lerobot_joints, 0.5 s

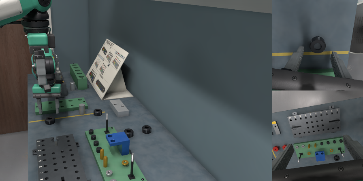R joints 127 76 -108 115 -75 102 -141, 461 -425 333, 0 0 -100, 0 100 0, 110. L joints 104 -7 -125 90 -73 55 -15, 491 -123 60, 0 1 -100, -97 23 0, 60. Torso joints 697. Base. Camera 436 -1146 568, 39 84 -38, 91 -40 6
{"right_j1.pos": 127.0, "right_j2.pos": 76.5, "right_j3.pos": -108.5, "right_j4.pos": 115.2, "right_j5.pos": -75.1, "right_j6.pos": 102.1, "right_j7.pos": -141.0, "right_grip.pos": 100, "left_j1.pos": 103.7, "left_j2.pos": -7.4, "left_j3.pos": -124.7, "left_j4.pos": 90.0, "left_j5.pos": -73.4, "left_j6.pos": 54.8, "left_j7.pos": -15.3, "left_grip.pos": 54, "t1.pos": 697.5, "forward.pos": 0.0, "left.pos": 0.0, "turn_left.pos": 0.0}

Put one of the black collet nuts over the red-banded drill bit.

{"right_j1.pos": 127.1, "right_j2.pos": 76.4, "right_j3.pos": -108.4, "right_j4.pos": 115.2, "right_j5.pos": -75.1, "right_j6.pos": 102.2, "right_j7.pos": -141.0, "right_grip.pos": 100, "left_j1.pos": 100.8, "left_j2.pos": -8.4, "left_j3.pos": -126.0, "left_j4.pos": 88.2, "left_j5.pos": -75.5, "left_j6.pos": 53.8, "left_j7.pos": -14.9, "left_grip.pos": 54, "t1.pos": 696.9, "forward.pos": 0.0, "left.pos": 0.1, "turn_left.pos": 0.0}
